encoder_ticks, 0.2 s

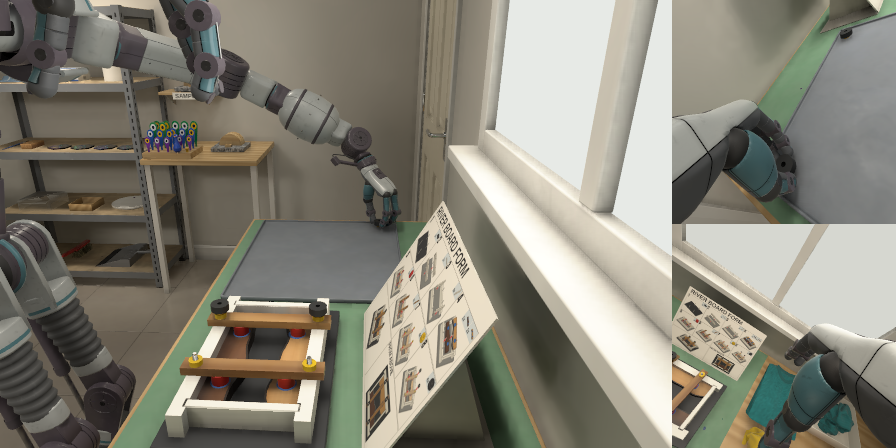R joints 74 94 -43 125 -96 76 -146, 498 -461 532, 0 0 -100, 100 0 0, 119, tips 21 -14 152, 30 130 154, 6 130 155. L joints 77 54 -99 54 135 -37 -67, 760 525 33, 0 0 -100, -77 64 0, 24, tips 22 -34 153, 34 -78 154, 9 -79 154. Torso joints 559. Base. Camera 699 -873 561, -5 93 -36, 100 5 -1
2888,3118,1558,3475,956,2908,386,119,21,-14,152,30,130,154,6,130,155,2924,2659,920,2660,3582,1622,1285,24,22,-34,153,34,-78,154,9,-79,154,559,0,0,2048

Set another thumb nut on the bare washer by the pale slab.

2887,3119,1557,3475,956,2906,385,119,21,-14,152,30,130,154,6,130,155,2959,2679,878,2743,3539,1668,1369,9,23,-49,149,33,-70,152,8,-73,152,560,0,0,2048
